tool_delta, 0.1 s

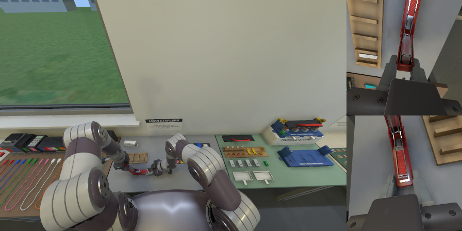R -175 875 311, -74 67 -1, -2 -1 100, 33. L -314 774 305, -1 100 1, 4 1 -100, 29. Base. Camera 893, 0 70 71, 100 0 0

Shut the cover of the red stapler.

R497499501500499500467 L546499494500501500498 B500500500
